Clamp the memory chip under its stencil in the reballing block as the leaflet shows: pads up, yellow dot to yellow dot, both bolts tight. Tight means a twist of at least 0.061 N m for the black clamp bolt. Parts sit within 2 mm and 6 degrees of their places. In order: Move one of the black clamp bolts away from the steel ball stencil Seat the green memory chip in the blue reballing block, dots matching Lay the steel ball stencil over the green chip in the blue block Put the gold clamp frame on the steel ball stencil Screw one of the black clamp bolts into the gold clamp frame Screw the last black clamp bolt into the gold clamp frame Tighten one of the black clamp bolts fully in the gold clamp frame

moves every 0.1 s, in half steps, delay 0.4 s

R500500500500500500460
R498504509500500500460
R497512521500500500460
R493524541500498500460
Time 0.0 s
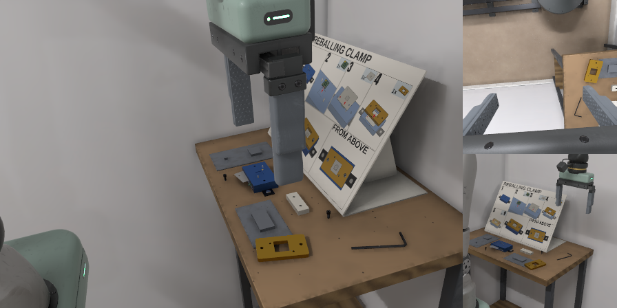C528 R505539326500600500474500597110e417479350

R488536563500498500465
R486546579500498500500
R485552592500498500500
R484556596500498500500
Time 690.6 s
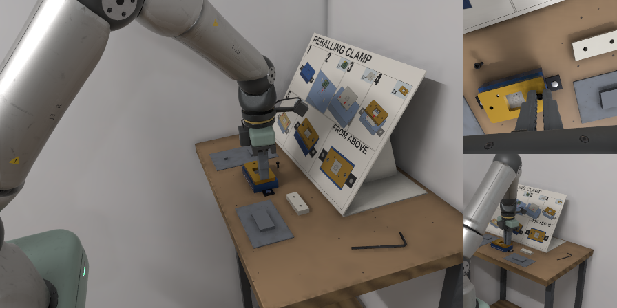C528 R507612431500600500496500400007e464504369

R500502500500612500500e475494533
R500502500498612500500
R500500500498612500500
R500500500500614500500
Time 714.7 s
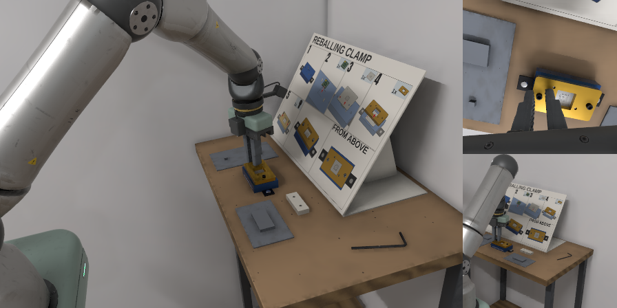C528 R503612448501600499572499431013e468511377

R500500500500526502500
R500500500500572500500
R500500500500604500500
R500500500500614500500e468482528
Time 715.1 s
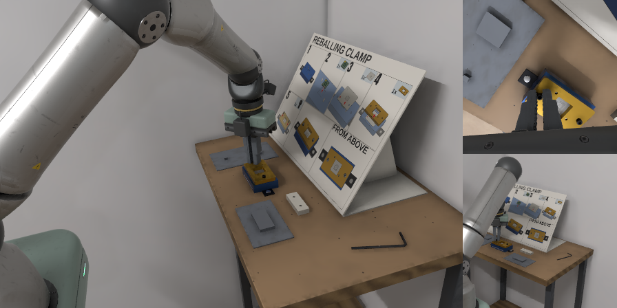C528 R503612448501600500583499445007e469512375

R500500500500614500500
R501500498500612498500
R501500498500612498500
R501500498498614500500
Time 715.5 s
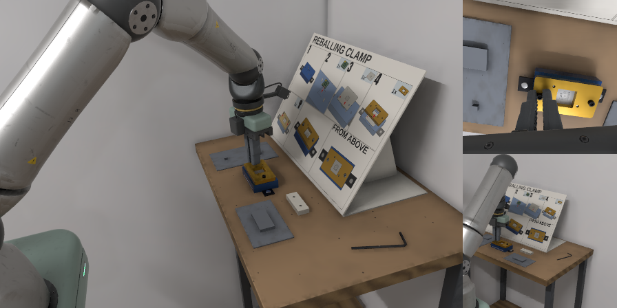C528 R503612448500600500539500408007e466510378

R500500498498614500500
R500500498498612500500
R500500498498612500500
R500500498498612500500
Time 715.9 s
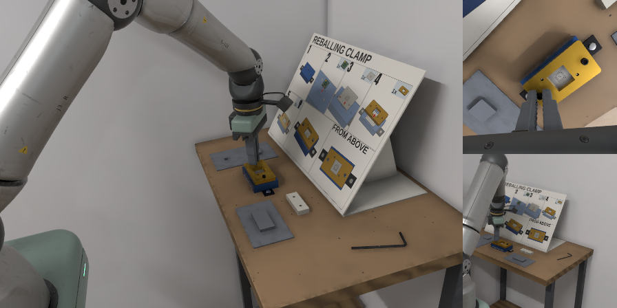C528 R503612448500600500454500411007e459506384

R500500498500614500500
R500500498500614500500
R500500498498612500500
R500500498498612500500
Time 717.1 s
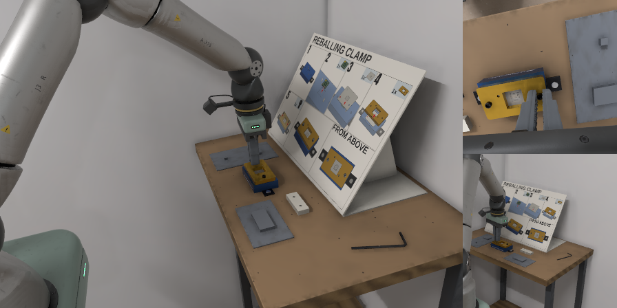C528 R503612448500600501506499600007e442505401

R500500498500612500500
R500500498500612500500
R500500498498612500500
R500500500498612500500
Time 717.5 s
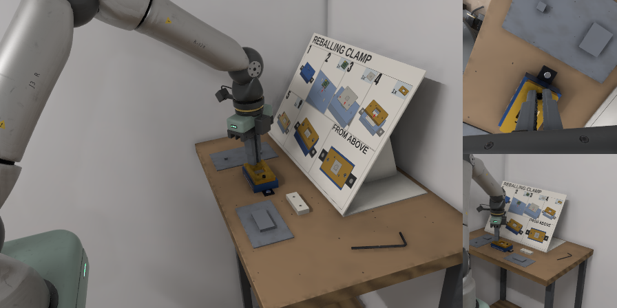C528 R503612448500600501574500568007e438507406

R500500500498614499500
R500500500500614498500e471522534
R500500500500586498500
R501500498500540500500
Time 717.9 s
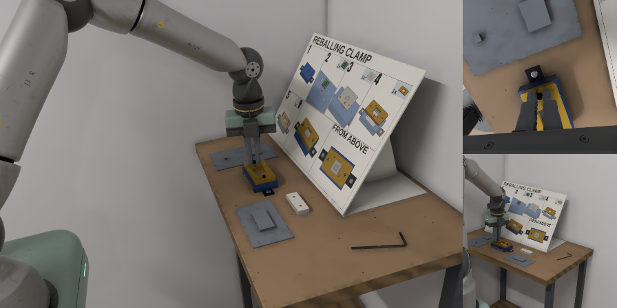C528 R503612448500600500597500477007e432510413

hold
hold
R500500500498500499514
R500500500498500499506
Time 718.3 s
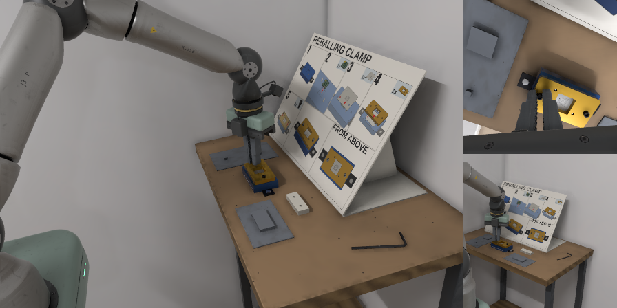C528 R503612448500600500566500425007e427513418

R500502500500490500500
R500502498500450500500
R500500498500408500500
R500498500500390500500
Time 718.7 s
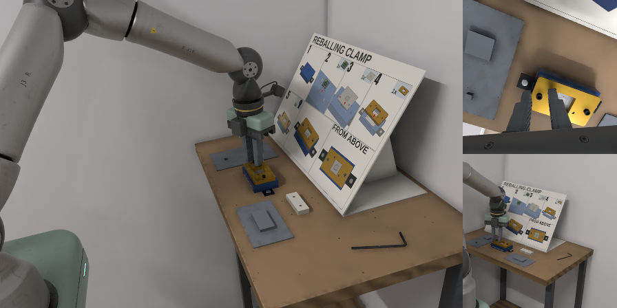C528 R503612448501600500565499424014e427513418

R500500500500386500500
R500500502500386500500
R500500500500386500500
R500500500498388500500
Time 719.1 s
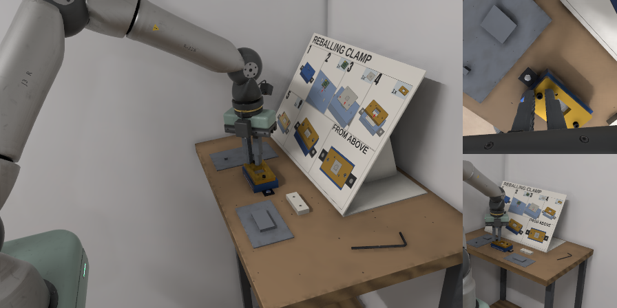C528 R503612448501600500596499473013e431510414

R500500500498388500500
R500500502500388502500
R500500500500388502500
R500500500500388500500
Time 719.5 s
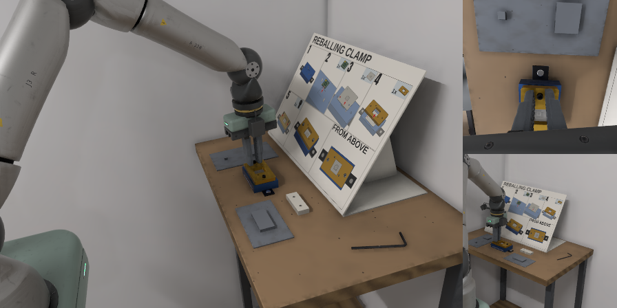C528 R503613448501600500588499548013e435508409

R500498500500388500500e518494479
R500500500500386500500
R500500500500386500500
R500500498498388500500
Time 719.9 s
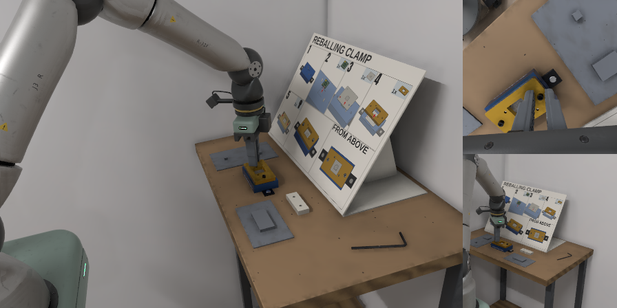C528 R503613448500600500520500598013e441506403

R500500500498388500500
R500502500500386500500
R500500500500386500500
R500500500500388500500
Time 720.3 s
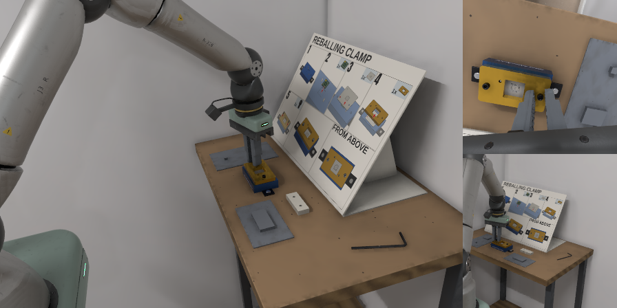C528 R503612448500600500438500578013e445505398

R500500500500388500500
R500500500500386500500
R500500500500388500500
R500500500498388500500
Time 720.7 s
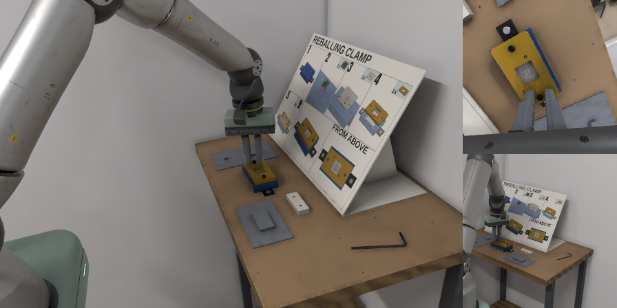C528 R503612448501600500400501492013e452505391

R500500500498388500500
R500500500500386500500
R500500500500386500500
R500500500500388500500e522510480
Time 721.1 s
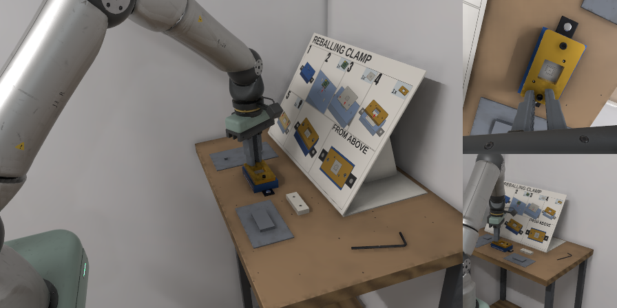C528 R503612448500600500442500419013e458506385

R500502500500388502500
R500500500500388502500
R500500500500394500487
R498500500500436500500
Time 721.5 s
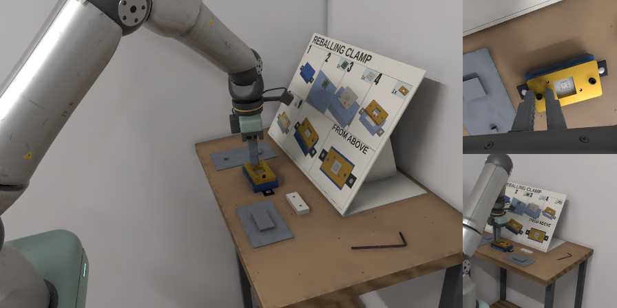C528 R503612448501600500525500403013e464509380

R500500500500478500500
hold
R500500500500510500500
R500500500500550500500
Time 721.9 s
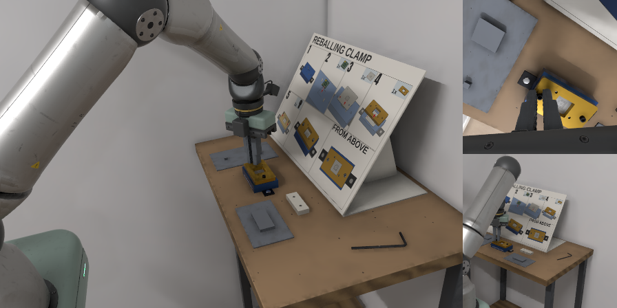C528 R503612448500600500582500443007e468511376

R500500498500592500500
R500500498500610500500
R500500498500612500500
R500500498498612500500
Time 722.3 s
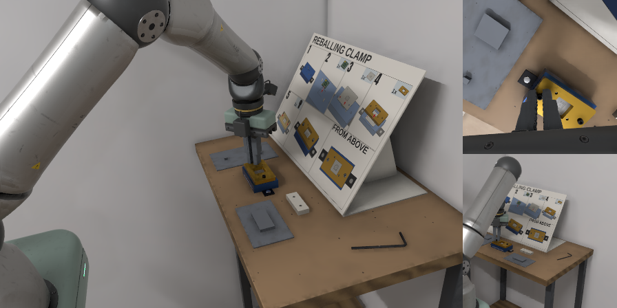C528 R503612448500600500573500432007e467511377

R500502498498614500500
R500500498498614500500
R500500498498614500500
R500502498498612500500
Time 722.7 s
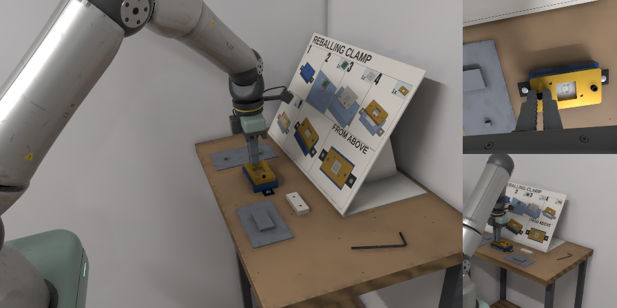C528 R503612448500600501507501400007e463508380

R500502498498612500500
R500502498498614500500
R500500498498614500500
R500502498500612500500
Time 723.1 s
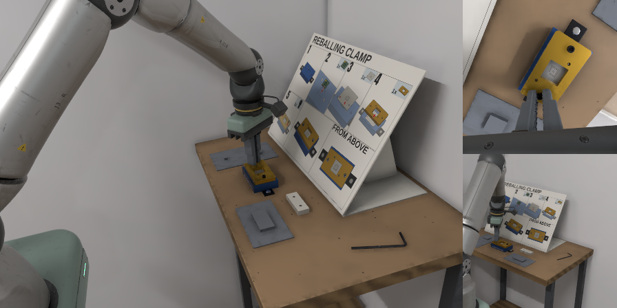C528 R503612448500600500428500430007e458506386

R500502498500612500500e470498530
R500502498498614500500
R500502498498614500500
R500502498498612500500
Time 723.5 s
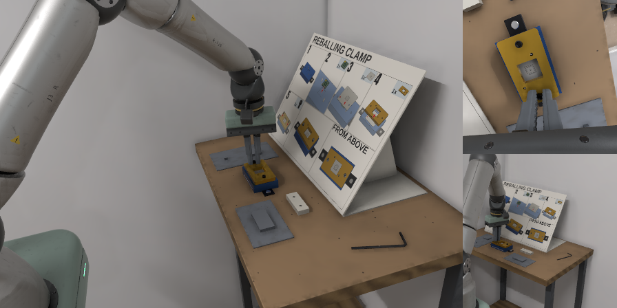C528 R503612448500600501402500521007e451505392

R500502498498612500500
R500502498500614500500
R500502498500614500500
R500502498498612500500
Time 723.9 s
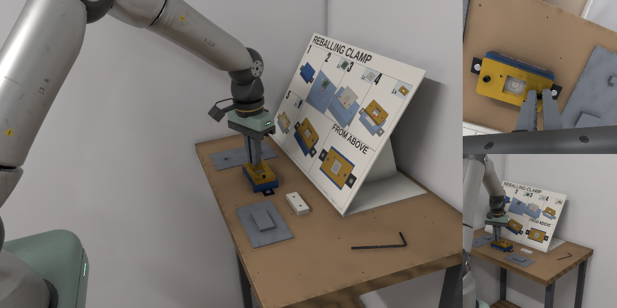C528 R503612448500600501444499583007e446505397

R500502498498612500500
R500502498500612500500
R500502498500614500500
R500502498498614500500
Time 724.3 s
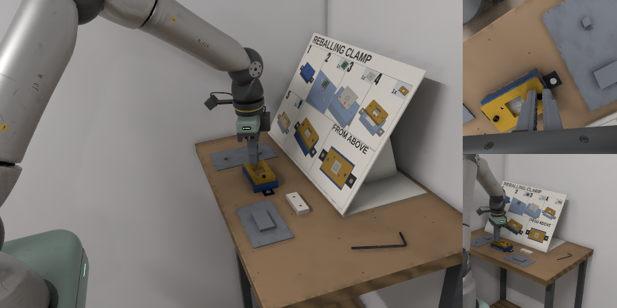C528 R503612448500600501538500593007e440506404

R500502498498612500500
R500502498498612500500
R500502498500614498500
R500502498500614498500e469520534
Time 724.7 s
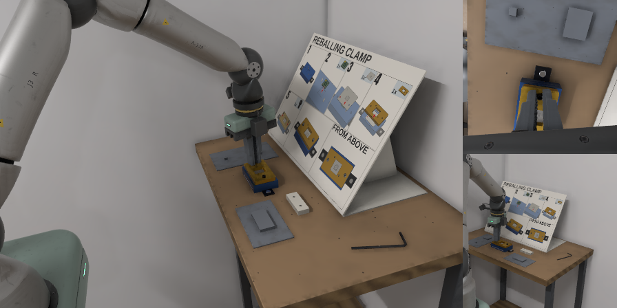C528 R503613448500600501591500541007e436507408

R500502498498604500500
R500500498498564500500
hold
hold
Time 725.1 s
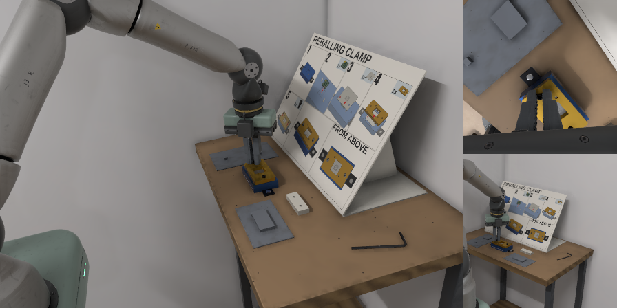C528 R503613448501600501590500456007e431510414

hold
R500500498500500500514
R500500498500500500506
hold
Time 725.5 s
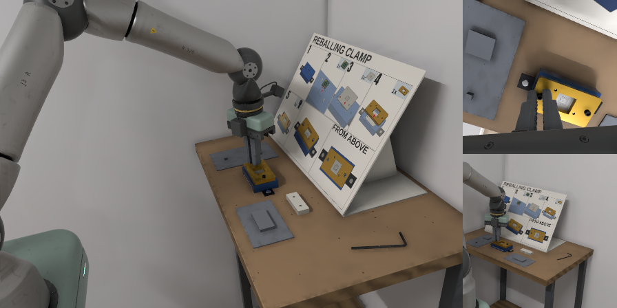C528 R503613448501600500566500425007e427513418

hold
R500500502500472500500
R500500502498426500500
R500500500498396500500
R500500498500388500500
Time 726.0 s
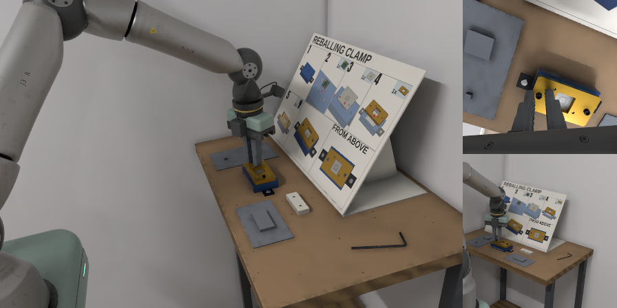C528 R503613448501600500565500424013e427513418

R500500500500388500500
R500500500500388500500
R500500500500386502500
R500498500500386502500
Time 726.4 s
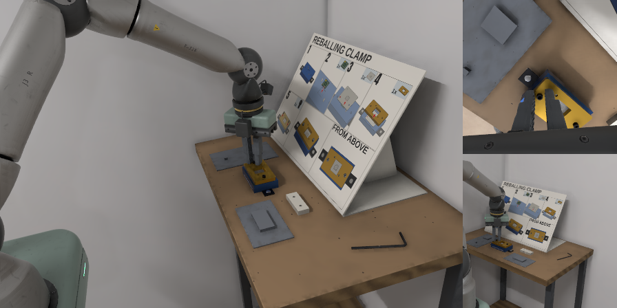C528 R503613448500600500596499474013e432510413

R500500500500386500500
R500500500500388500500
R500500500500388500500
R500500500500386500500
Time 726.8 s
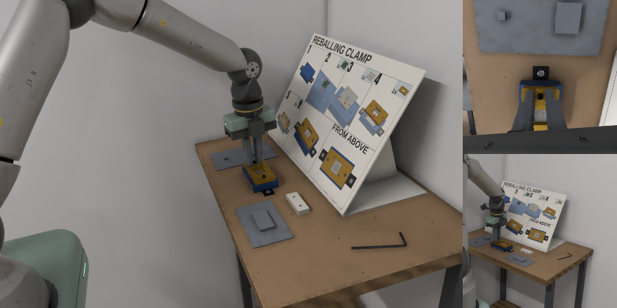C528 R503613448500600500582500557013e437507407

R500498500500386500500e518496479
R500500500500388500500
R500500500498388500500
R500500500498388500500
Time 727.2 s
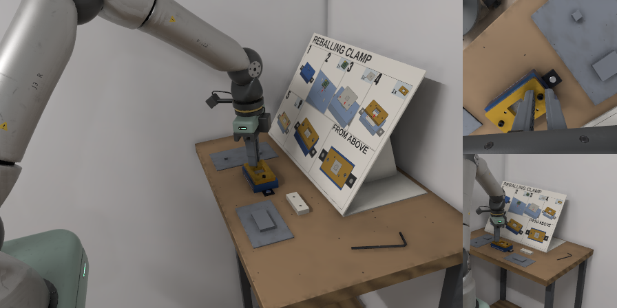C528 R503613448500600500509500600013e443505401

R500500500500388500500
R500500500500386500500
R500500500500386500500
R500502500500388500500
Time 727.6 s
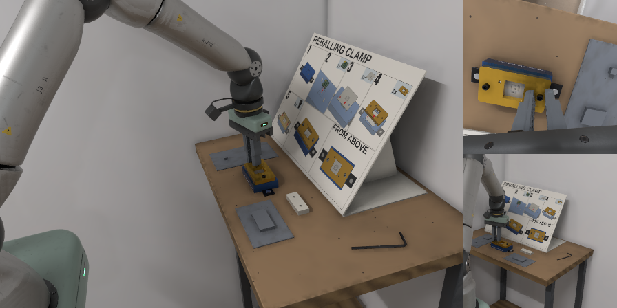C528 R503612448500600500430500571013e447505396

R500500500500388500500
R500500500500386500500
R500500500500386500500
R500500498498388500500
